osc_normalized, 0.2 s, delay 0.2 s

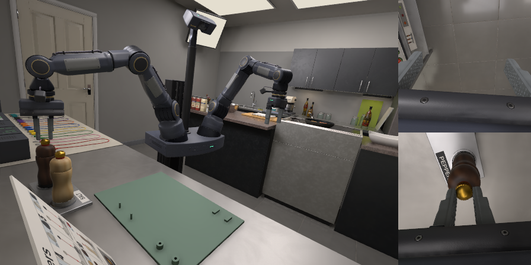R 162 -742 1059, 0 -2 -100, -1 -100 2, 21. L 483 166 1140, 0 0 -100, 0 100 0, 110. Base. Camera 968 -784 1291, -71 66 -25, 65 75 11

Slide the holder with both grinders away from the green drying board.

[-0.002, 0.010, 0.046, 0.000, 0.000, 0.000, -0.12, 0.000, 0.000, 0.000, 0.000, 0.000, 0.000, -1.00, 0.000, 0.000, 0.000]
